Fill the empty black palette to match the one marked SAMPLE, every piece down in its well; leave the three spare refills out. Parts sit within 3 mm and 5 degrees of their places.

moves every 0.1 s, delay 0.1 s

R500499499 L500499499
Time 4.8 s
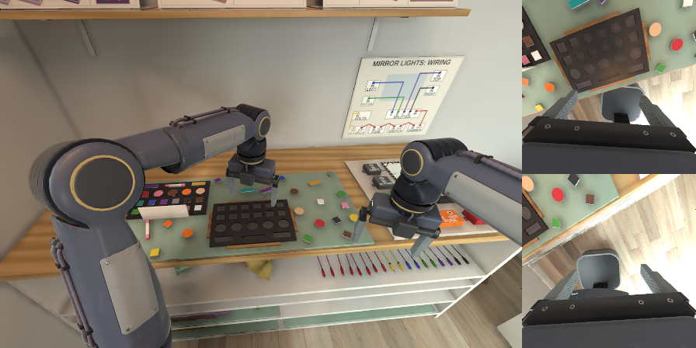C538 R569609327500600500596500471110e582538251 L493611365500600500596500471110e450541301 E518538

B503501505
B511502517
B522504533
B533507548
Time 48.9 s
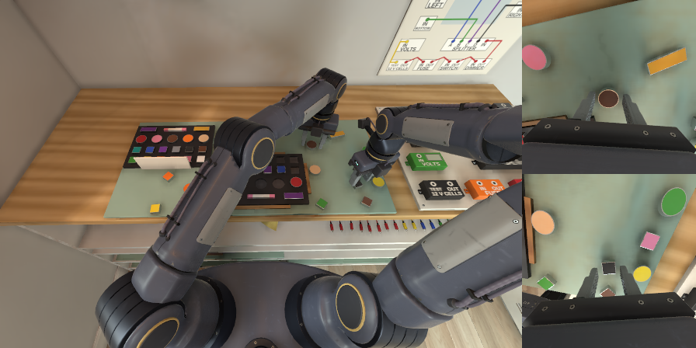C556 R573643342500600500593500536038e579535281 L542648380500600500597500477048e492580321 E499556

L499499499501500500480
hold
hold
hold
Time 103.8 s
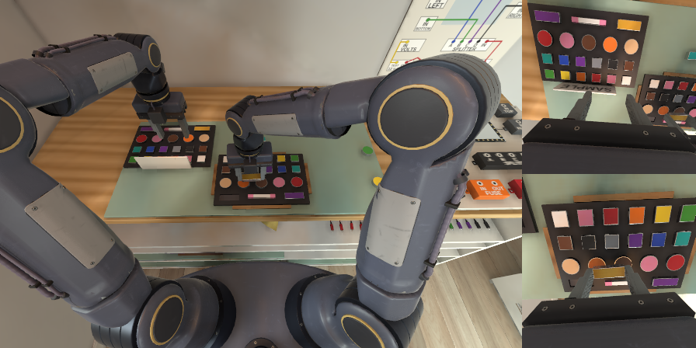C556 R490639339500600501600500508055e543537298 L437618362500600500600500503060e429536287 E499556

R466506475500503500500 L498499499
R475507482500502501500
R484507488500501501500
R493505494
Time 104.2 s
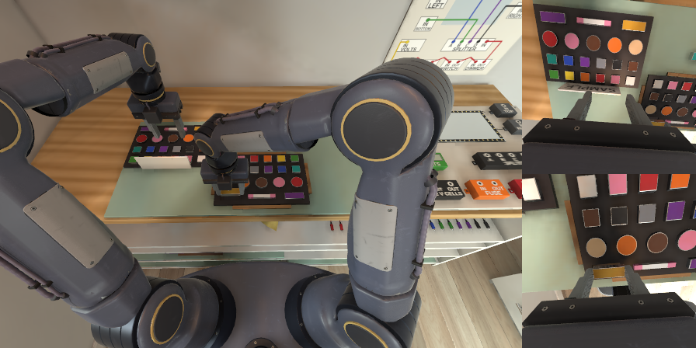C556 R477642329500600500600500504055e533538296 L435618362500600500600500503060e429536287 E499556

hold
hold
hold
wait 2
R503499500 L502499499
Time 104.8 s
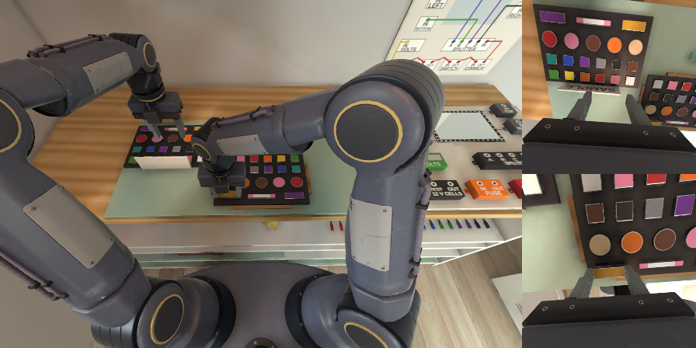C556 R476643328500600500600500504055e531539296 L435618361500600500600500503060e429536287 E499556

hold
L502499499
hold
hold
R501503499
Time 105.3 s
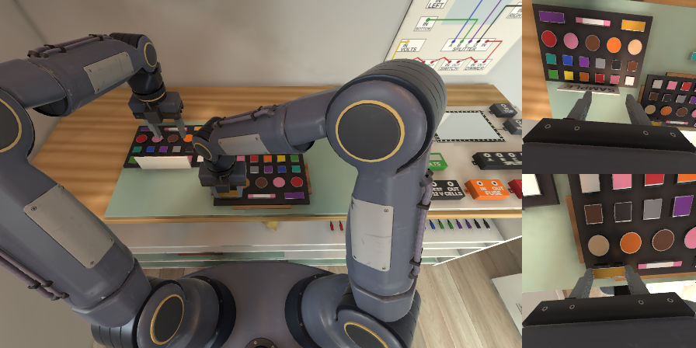C556 R477643329500600500600500504055e532538296 L436618361500600500600500503060e429536287 E499556

R501507498
R501507498 L501499499
R501506499
R501505499
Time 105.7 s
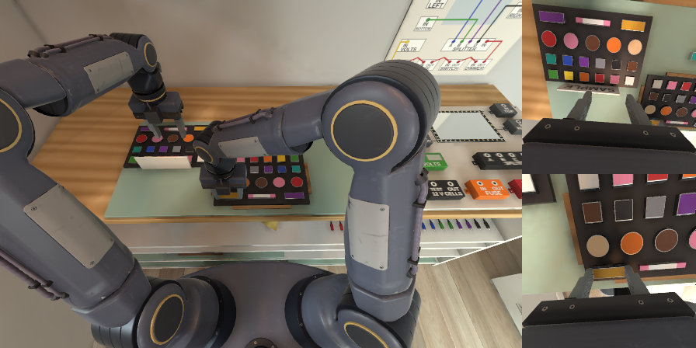C556 R477645328500600500600500504055e531539297 L436618361500600500600500503060e429536287 E499556

R501504499
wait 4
R500500499500500500510
R500500499500500500506
hold
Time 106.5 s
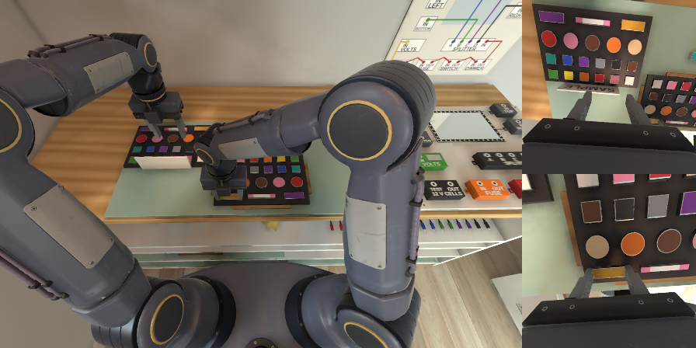C556 R477647328500600500600500504055e530540297 L436618361500600500600500503060e429536287 E499556

hold
hold
hold
R501495499
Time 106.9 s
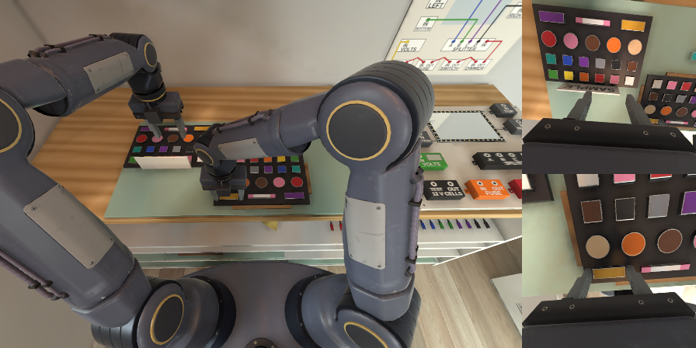C556 R477647328500600500600500504061e530540297 L436618361500600500600500503060e429536287 E499556

R501488499
R505481500
R512475500
R522472500500500500519
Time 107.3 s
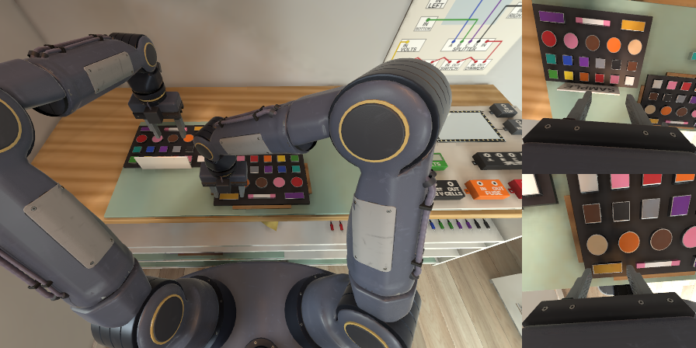C556 R478641329500600500600500504061e533538296 L436618361500600500600500503060e429536287 E499556

R533473499
R540475499
R544478500
R546481500
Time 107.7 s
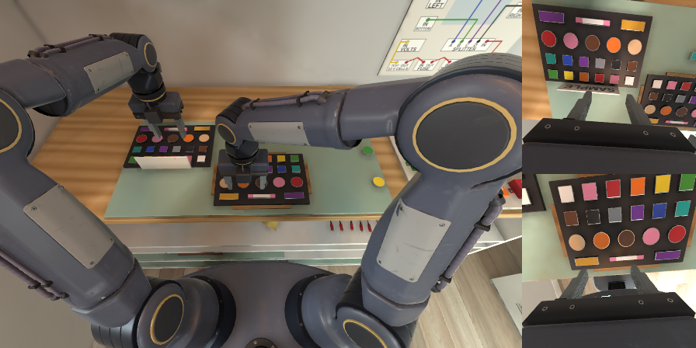C556 R492630329500600500600500504080e546533289 L436618361500600500600500503060e429536287 E499556

R547483500
R546485500
R548487500
R547489499
